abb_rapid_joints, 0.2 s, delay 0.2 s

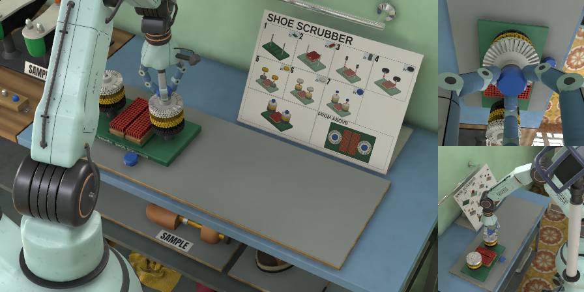R joints -27 27 100 -5 45 -137, 438 231 188, 0 0 -100, -97 22 0, 31, tips 0 -22 146, 20 12 146, -22 12 146. Torso joints 280. Base. Camera -464 -836 1274, 52 52 -68, 68 -73 -4
MoveAbsJ [-27.1,27.5,100.3,-4.6,45.3,-136.9], vmax, fine, tool0;
g_MoveTo 30.8;
Set_thumb [0.0,-22.1,145.9];
Set_index [20.0,11.7,146.0];
Set_middle [-21.8,12.3,145.9];
Set_torso [280.3];
Set_base [0.0,0.0,0.0];

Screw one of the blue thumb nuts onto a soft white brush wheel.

MoveAbsJ [-26.9,27.2,100.8,-4.2,44.6,-83.8], vmax, fine, tool0;
g_MoveTo 16.0;
Set_thumb [0.0,-10.3,141.0];
Set_index [5.0,2.7,139.0];
Set_middle [-6.2,4.5,139.1];
Set_base [-0.1,0.0,0.0];
